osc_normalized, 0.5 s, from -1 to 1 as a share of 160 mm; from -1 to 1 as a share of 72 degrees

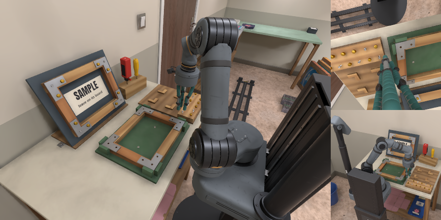R 336 -171 73, 1 0 -100, -51 86 0, 20. Base. Camera 124 487 582, 32 -72 -62, -89 -46 7

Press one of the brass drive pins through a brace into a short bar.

[-0.281, -0.137, -0.102, -0.004, -0.001, 0.000, 0.69, 0.000, 0.000, 0.000]
